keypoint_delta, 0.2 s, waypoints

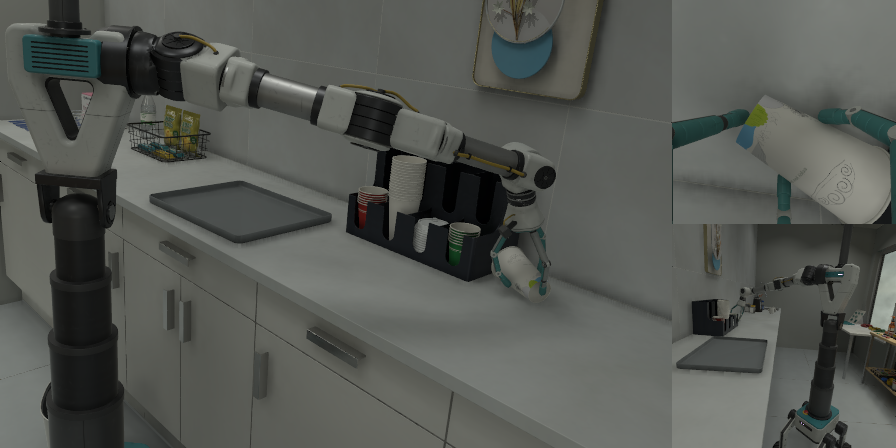R 485 549 1367, 28 95 12, -30 -3 95, 81, tips 0 -47 199, 41 23 199, -40 23 199. Base. Camera 1486, 2 31 95, 100 -8 0

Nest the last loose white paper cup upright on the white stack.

R500500500494499519506501481t500506499i493496499m507496499 B500500500
